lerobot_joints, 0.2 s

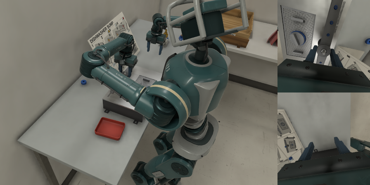R joints 82 75 -80 113 -91 93 -62, 398 -357 131, 0 0 -100, -98 -17 0, 68. L joints 102 5 -101 91 -78 80 4, 407 -54 141, 0 0 -100, 98 18 0, 43. Torso joints 411. Base. Camera -138 725 913, 36 -62 -69, -84 -55 6
{"right_j1.pos": 81.6, "right_j2.pos": 75.1, "right_j3.pos": -79.8, "right_j4.pos": 112.8, "right_j5.pos": -91.0, "right_j6.pos": 92.8, "right_j7.pos": -62.4, "right_grip.pos": 62, "left_j1.pos": 102.2, "left_j2.pos": 5.4, "left_j3.pos": -101.3, "left_j4.pos": 91.4, "left_j5.pos": -77.9, "left_j6.pos": 79.7, "left_j7.pos": 3.8, "left_grip.pos": 39, "t1.pos": 411.2, "forward.pos": 0.0, "left.pos": 0.0, "turn_left.pos": 0.0}

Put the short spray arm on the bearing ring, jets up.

{"right_j1.pos": 81.5, "right_j2.pos": 75.0, "right_j3.pos": -79.8, "right_j4.pos": 112.8, "right_j5.pos": -91.1, "right_j6.pos": 92.8, "right_j7.pos": -62.5, "right_grip.pos": 62, "left_j1.pos": 101.8, "left_j2.pos": 5.4, "left_j3.pos": -101.6, "left_j4.pos": 91.4, "left_j5.pos": -78.3, "left_j6.pos": 79.4, "left_j7.pos": 3.8, "left_grip.pos": 31, "t1.pos": 411.3, "forward.pos": -0.1, "left.pos": 0.0, "turn_left.pos": 0.0}
